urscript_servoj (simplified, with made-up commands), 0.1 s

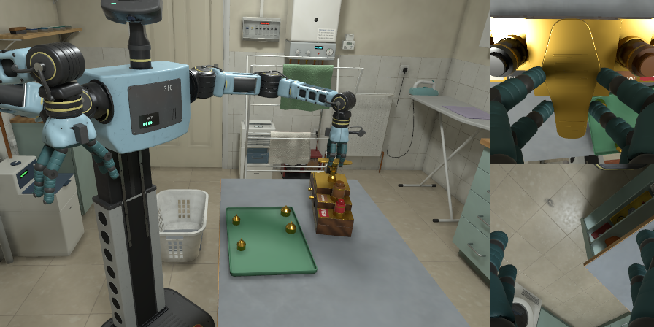R joints 28 112 -8 123 119 -97 -62, 327 -372 393, 0 0 -100, 0 100 0, 112, tips 19 -66 131, 19 66 131, -19 66 131, -19 -66 131. L joints 78 68 -80 71 -94 87 -56, 505 491 207, 0 0 -100, 52 -86 0, 42, tips 19 28 130, 19 -30 131, -19 -26 131, -19 24 131. Torso joints 827. Base. Camera 936 -655 707, -54 74 -41, 80 60 4
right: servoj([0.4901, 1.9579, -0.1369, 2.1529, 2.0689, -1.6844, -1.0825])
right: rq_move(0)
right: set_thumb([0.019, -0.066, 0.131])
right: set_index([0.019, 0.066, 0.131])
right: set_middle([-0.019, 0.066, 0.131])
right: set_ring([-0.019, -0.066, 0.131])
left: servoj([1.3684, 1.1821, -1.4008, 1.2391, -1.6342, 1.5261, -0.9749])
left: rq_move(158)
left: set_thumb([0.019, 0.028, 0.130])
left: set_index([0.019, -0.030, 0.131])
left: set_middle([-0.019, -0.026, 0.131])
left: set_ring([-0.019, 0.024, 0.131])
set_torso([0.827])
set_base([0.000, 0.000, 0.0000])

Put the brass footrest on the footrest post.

right: servoj([0.4916, 1.9579, -0.1387, 2.1530, 2.0687, -1.6842, -1.0831])
left: servoj([1.3643, 1.1788, -1.4022, 1.2388, -1.6347, 1.5206, -0.9719])
left: rq_move(192)
left: set_thumb([0.019, -0.002, 0.118])
left: set_index([0.019, 0.016, 0.107])
left: set_middle([-0.019, 0.018, 0.105])
left: set_ring([-0.019, -0.019, 0.105])
